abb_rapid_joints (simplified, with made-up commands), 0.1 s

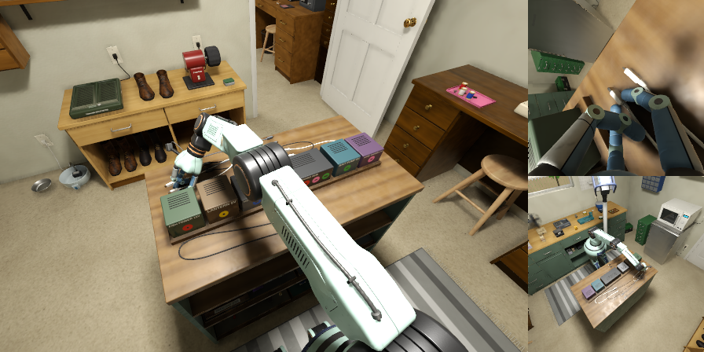R joints -6 70 35 42 77 71, 644 233 879, -14 65 -74, 14 -73 -67, 26, tips 0 29 102, 15 9 146, -15 9 147. Torso joints 279. Base. Camera 43 176 1527, 60 -28 -75, -43 -90 0
MoveAbsJ [-5.6,70.3,35.0,42.1,77.2,70.6], v10, fine, tool0;
g_MoveTo 26.3;
Set_thumb [0.0,28.6,102.4];
Set_index [15.1,8.7,146.5];
Set_middle [-15.2,8.6,146.6];
Set_torso [278.7];
Set_base [0.0,0.0,0.0];

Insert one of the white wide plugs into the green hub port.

MoveAbsJ [-5.6,70.7,34.5,42.1,77.2,70.6], v20, fine, tool0;
Set_thumb [0.0,28.5,102.1];
Set_index [14.2,7.9,147.5];
Set_middle [-15.7,8.8,146.8];
Set_base [-0.1,0.0,0.0];
